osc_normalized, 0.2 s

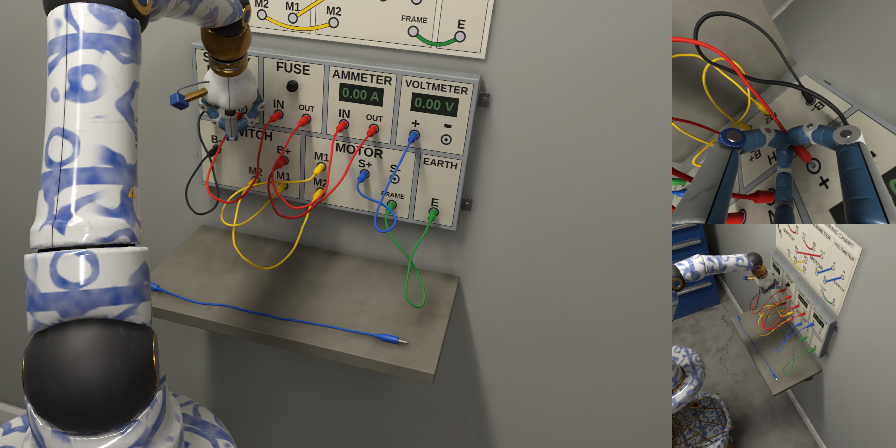R 666 161 1067, 41 17 -90, 82 37 44, 0, tips 0 -1 133, 9 6 133, -10 6 132. Base. Camera -290 -312 1456, 85 25 -47, 30 -95 5

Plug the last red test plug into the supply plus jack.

[0.015, -0.006, -0.002, 0.000, 0.000, 0.000, 1.00, 0.000, 0.000, 0.000, 0.000, 0.000, 0.000, 0.000, 0.000, 0.000, 0.000, 0.000, 0.000]
